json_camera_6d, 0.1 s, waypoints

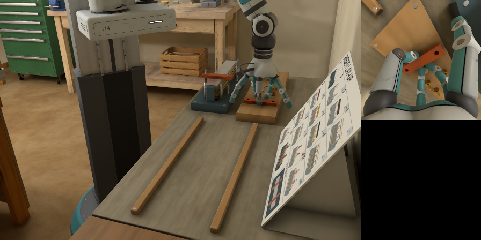R 273 -70 1202, 5 90 44, 35 -43 83, 24, tips 0 -21 146, 91 -30 144, 11 17 145, -11 16 146, -96 -32 142. Camera 491, -5 -90 -44
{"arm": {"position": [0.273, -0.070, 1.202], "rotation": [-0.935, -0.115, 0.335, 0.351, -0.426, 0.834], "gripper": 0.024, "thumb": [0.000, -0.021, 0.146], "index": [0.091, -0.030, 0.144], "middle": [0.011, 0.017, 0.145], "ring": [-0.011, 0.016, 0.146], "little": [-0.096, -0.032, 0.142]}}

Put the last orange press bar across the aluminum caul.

{"arm": {"position": [0.272, -0.088, 1.195], "rotation": [-0.937, -0.111, 0.331, 0.346, -0.422, 0.838], "gripper": 0.009, "thumb": [0.000, -0.011, 0.140], "index": [0.090, -0.029, 0.144], "middle": [0.008, 0.010, 0.142], "ring": [-0.007, 0.009, 0.142], "little": [-0.095, -0.031, 0.143]}}
